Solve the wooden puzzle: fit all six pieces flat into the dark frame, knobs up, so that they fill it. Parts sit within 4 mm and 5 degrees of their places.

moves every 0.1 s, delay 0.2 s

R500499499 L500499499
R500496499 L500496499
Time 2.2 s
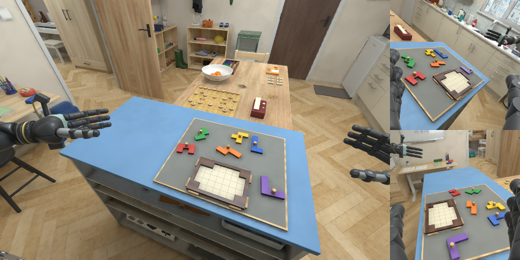C541 R595576315417507555555501584126t500425645i523574647m500574647r477574647e631599208 L429577341595507529530466411126t500576645i523426647m500426647r477426647e367516265

R500490499e500491501 L500490499e500491500
R500482498e500482500 L500482499e500483501
R500476498e500478500 L500476498e500478500
R500475499e501477501 L499474498e500478499
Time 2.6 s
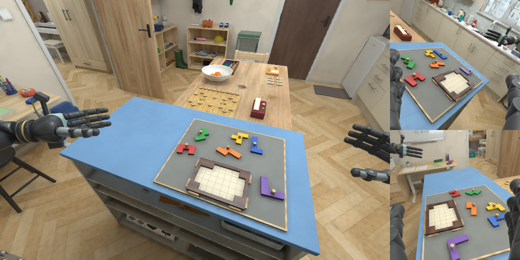C541 R595575315417507555555501584126t500425645i523574647m500574647r477574647e631599208 L429576341595507529530466411126t500576645i523426647m500426647r477426647e367516264

R500478499e501479501 L500477499e500480500
R500482499e500480500 L500482499e499482502
R500491499e499487499 L500491499e498489503
hold
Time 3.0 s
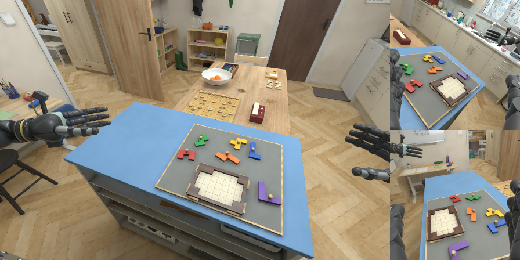C541 R595575315417507555555501584126t500425645i523574647m500574647r477574647e631599209 L429575341595507529530466411126t500576645i523426647m500426647r477426647e367516264

hold
hold
hold
hold
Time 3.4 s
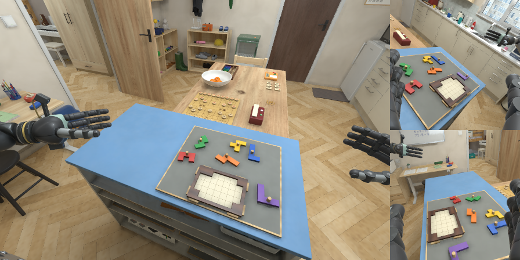C541 R595576315417507555555501584126t500425645i523574647m500574647r477574647e631599208 L429577341595507529530466411126t500576645i523426647m500426647r477426647e367516265

Ri500504499r500504499
Ri500512494r500512494
Ri500518490r500518490
Ri500518490r500518490
Ri500514491r500514491
Ri500512491r500512491
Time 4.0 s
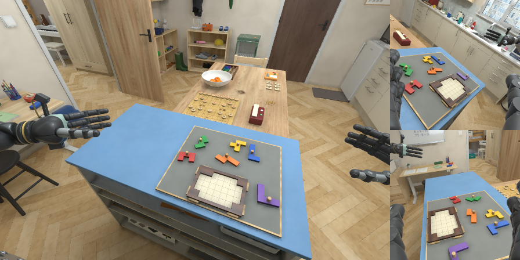C541 R595576315417507555555501584126t500425645i523587640m500574647r477587640e631599208 L429577341595507529530466411126t500576645i523426647m500426647r477426647e367516265

Ri500505495r500505495
hold
R499499499t500501500i500505495m500499500r500505495
R495502504t500505500m500496500
R490506512t500508500m500492500
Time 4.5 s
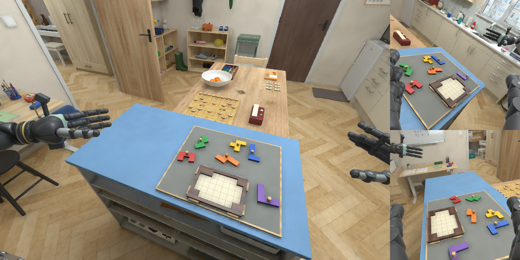C541 R595576315417507555555501584126t500424645i523597634m500574647r477597634e631599208 L429577341595507529530466411126t500576645i523426647m500426647r477426647e367516265

R485510520t500510500m500490500
R481512525t500511500m500490500
R479512525500503499500t500509500m500490500
R480512523499506497500t500507499m500489499
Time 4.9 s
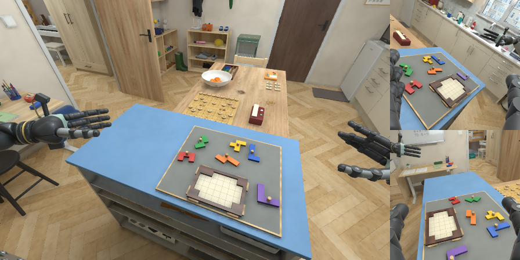C541 R590579322416507555555501584113t500433645i523598633m500564647r477598633e630601215 L429576341595507529530466411126t500576645i523426647m500426647r477426647e367516265

R479512523497511496500t500506499m500489499
R479512524496514495500t500506500m500489500
R479513524496516494500t500507500m500490500
R480511523495517494500t500508500m500489500
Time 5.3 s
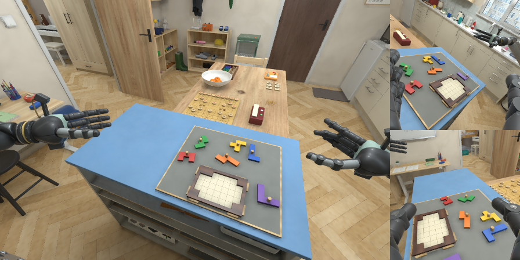C541 R581585333424512563564501577091t500442645i523598633m500551646r477598633e626607219 L429577341595507529530465411126t500576645i523426647m500426647r477426647e367516264

R481510521494517494500t500509500m500488500
R481510520494517494500t500509500m500488500
R483508518495517495500t500509500m500488500
R483509517494517495500t500509500m500495500
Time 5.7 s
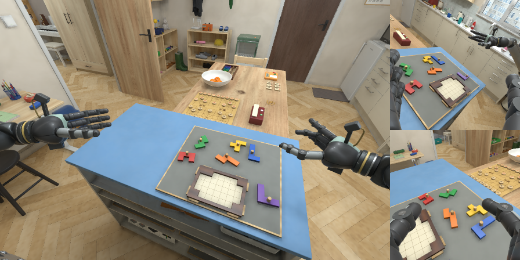C541 R573591344442524578581500559071t500450645i523598633m500538646r477598633e623611225 L429577341595507529530466411126t500576645i523426647m500426647r477426647e367516264

R484508517493517496500t500508500m500495500
R484508518493517496500t500509500
R484508517493516496500t500510500
R484507517493516497500t500501500m500498500e475506542
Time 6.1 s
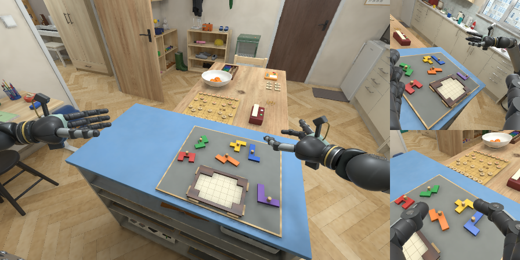C541 R566595353465535587593499537053t500459645i523598633m500530647r477598633e618613237 L429577341595507529530465411126t500576645i523426647m500426647r477426647e367516265

R486506516494516498500t500509498i500503497m500485496r500503497e452520544
R487506515494515498500t500502499i500505496m500499500r500505496e431529543
R487506515493514498500t500505500m500502501e426524539
R486507516493515499500t500503501i500504496m500507502r500504496e436511533
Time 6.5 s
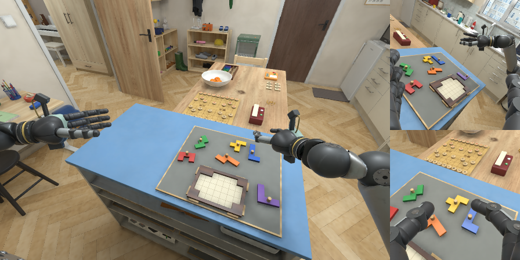C541 R560599361488544589599499515038t500466645i523597634m500522645r477597634e598621255 L429577341595507529530465411126t500576645i523426647m500426647r477426647e367516264

R485508517492516499500i500503497r500503497e453502528
R485509518492517499500t500502500i500503497r500503497e470493524
R486509518492517500500i500503498r500503498e486486523
R487510517492517501500e494482524
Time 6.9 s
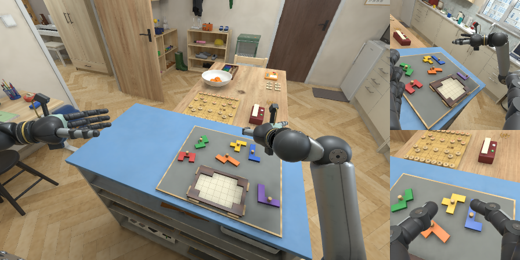C541 R554603369507554584600498493040t500470645i523599632m500527647r477599632e577622268 L429577341595507529530465411126t500576645i523426647m500426647r477426647e367516264

R486511518493517501500i500503497r500503497e496478524
R488514518493516501500i500502498r500502498e497478523
R490517519493516502500e494478522
R492520518493516503500e491478520
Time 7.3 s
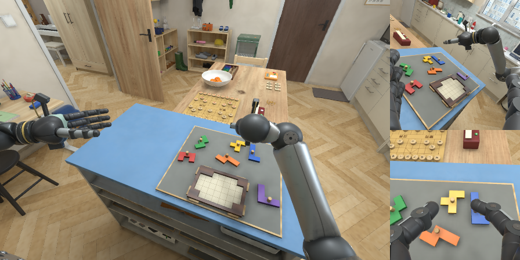C541 R548608377527563572595497468040t500470645i523602630m500528647r477602630e574614278 L429576341595507529530465411126t500576645i523426647m500426647r477426647e367516264

R495524517493516503500e488479519
R499526515494516503500e487482516
R503529514494515504500e486485513
R506532512495514504500e486488510
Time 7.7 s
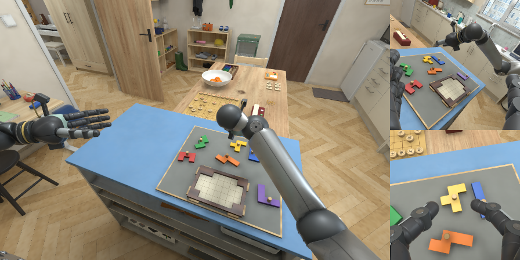C541 R545618385540572556584495446039t500470645i523603629m500528647r477603629e569606285 L429577341595507529530465411126t500576645i523426647m500426647r477426647e367516264

R508532509496511503500e488492507
R508529507498507503500e491497503
R507524505499504502500e494500501
R505519504e495501500
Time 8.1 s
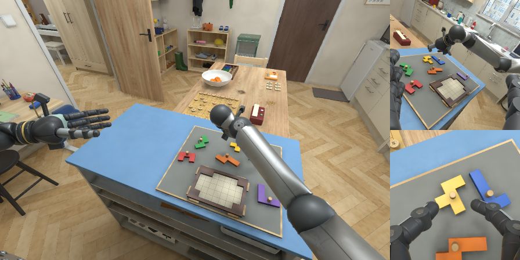C541 R548632390546578542572495431039t500470645i523603629m500528647r477603629e564602288 L429577341595507529530465411126t500576645i523426647m500426647r477426647e367516264

R504513503
R502507500
hold
hold
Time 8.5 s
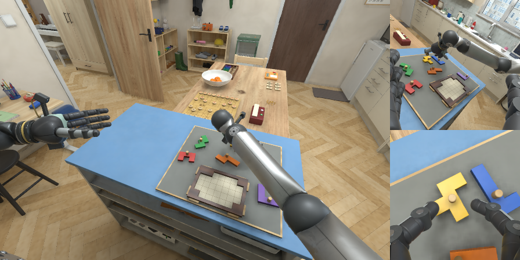C541 R550640393546579540571495429039t500470645i523603629m500528647r477603629e563603288 L429576341595507529530465411126t500576645i523426647m500426647r477426647e367516264

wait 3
R501499498
R501498497
hold
hold
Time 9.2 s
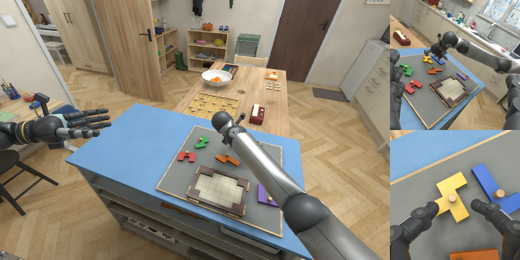C541 R550640392546579541571495429039t500470645i523603629m500528647r477603629e564603288 L429576341595507529530465411126t500576645i523426647m500426647r477426647e367516264

R501499499
hold
R502501500t500503500m500497500
R503506503t500505500m500495500
R504510505m500495500
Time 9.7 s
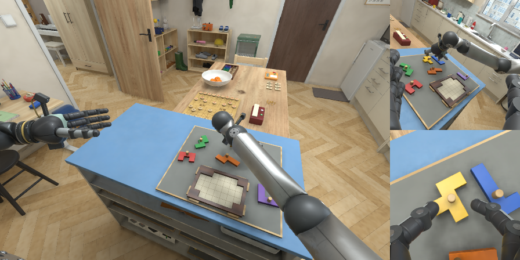C541 R550640392546579541571495429039t500471645i523603629m500527647r477603629e564603288 L429576341595507529530465411126t500576645i523426647m500426647r477426647e367516264

R505512506t500505500m500495500e490498502
R505513505t500505500m500495500e489499501
R503512503t500505500m500495500e491499501
R502509501t500505500m500495500e493499501
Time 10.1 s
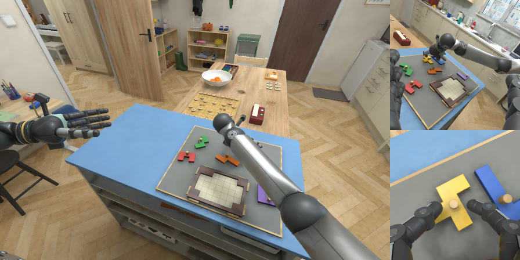C541 R552646395546579540571495429027t500476645i523603629m500521647r477603629e561603288 L429576341595507529530465411126t500576645i523426647m500426647r477426647e367516264

R501505500t500505500m500495500e494499500
R501502499t500505500m500495500e495499500
Rt500505500m500495500
Rt500505500m500495500
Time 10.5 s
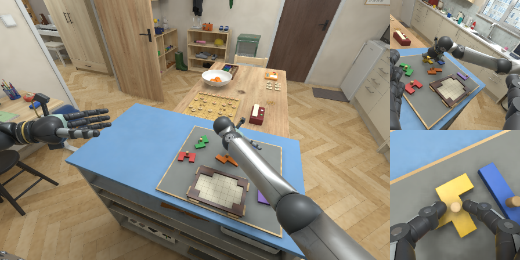C541 R553649396546579541571495429016t500482645i523603629m500515647r477603629e559603288 L429577341595507529530465411126t500576645i523426647m500426647r477426647e367516264

Rt500505500m500499500
Rt500502499m500495498
Rt500509496i500496503m500483493r500496503
Rt500516492i500494505m500472485r500494505
Rt500520490i500494505m500469482r500494505
Ri500494505m500471483r500494505
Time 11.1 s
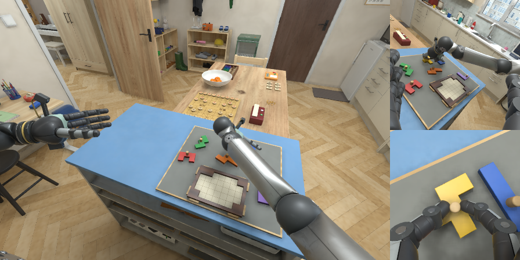C541 R553649396546579541571495429009t500485645i523601631m500512646r477601631e559603288 L429577341595507529530465411126t500576645i523426647m500426647r477426647e367516264

Ri500494505m500470483r500494505
Ri500493505r500493505
Ri500493504r500493504
Ri500493504r500493504
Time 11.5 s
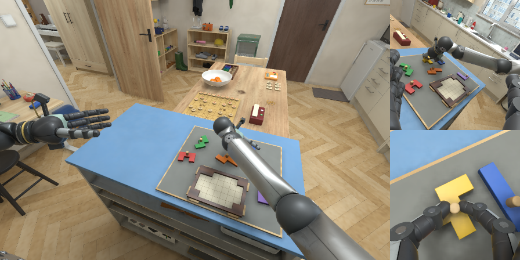C541 R553649396546579541571495429007t500486644i523594636m500511646r477594636e559603288 L429577341595507529530465411126t500576645i523426647m500426647r477426647e367516264

Ri500510492r500510492
Ri500511492r500511492
Ri500511492r500511492
Ri500508494r500508494
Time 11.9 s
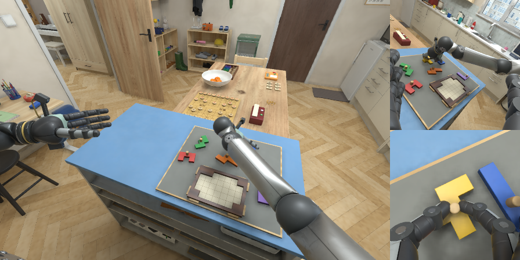C541 R553649396546579541571495429007t500486644i523595635m500511646r477595635e559603288 L429577341595507529530465411126t500576645i523426647m500426647r477426647e367516264

hold
Ri500503497r500503497
hold
hold
hold
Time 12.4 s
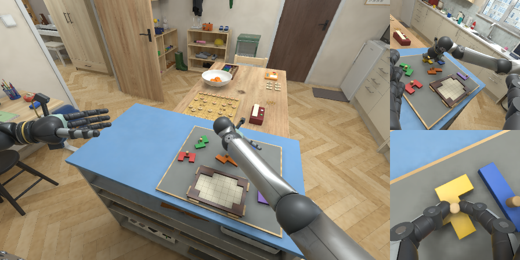C541 R553649396546579541571495429007t500486644i523602629m500511646r477602629e559603288 L429577341595507529530465411126t500576645i523426647m500426647r477426647e367516264

hold
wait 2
Re504496502
hold
R502497498e504494503
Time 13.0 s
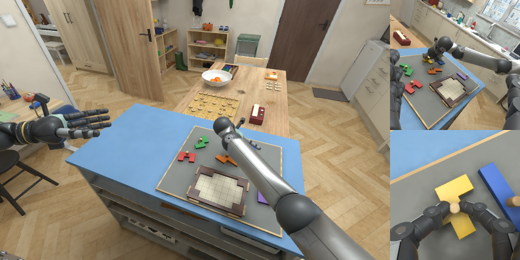C541 R553649396546579541571495430007t500486644i523599632m500511646r477599632e560603288 L429577341595507529530465411126t500576645i523426647m500426647r477426647e367516264

R501490498e504493504
R501481499e503493503
R500479498500496500500e506498500
R500481496500492500500
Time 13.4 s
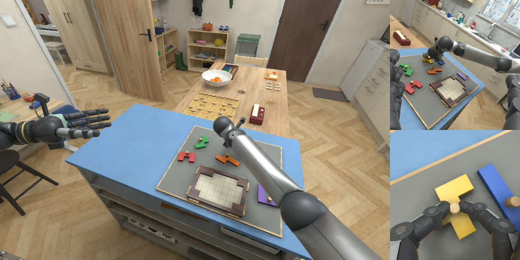C541 R553646396546579541571495429007t500486644i523599632m500511646r477599632e562601289 L429576341595507529530465411126t500576645i523426647m500426647r477426647e367516264

R499484492500487501500
R496485489500484501500
R496489487500483500500
R494491486500481500500
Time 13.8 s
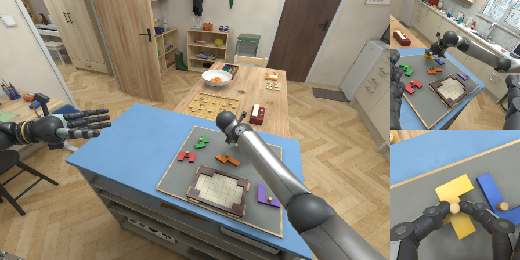C541 R552639394539579547580495441007t500486644i523599632m500511646r477599632e568606285 L429577340595507529530465411126t500576645i523426647m500426647r477426647e367516264

R494495486500481500500
R494497487500482500500
R494498487500482500500
R495498488500482501500
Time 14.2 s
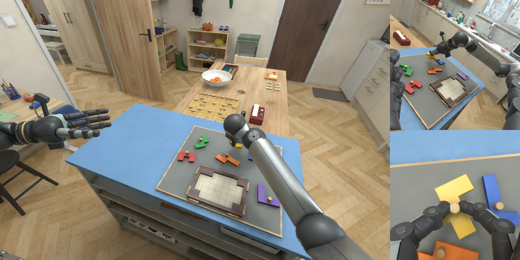C541 R548636389525579557594495465007t500486644i523599632m500511646r477599632e571615278 L429577341595507529530465411126t500576645i523426647m500426647r477426647e367516264

R496499488500482501500
R495499488500481500500
R495499489500482500500e487510492
R495499489500482501500e484507494
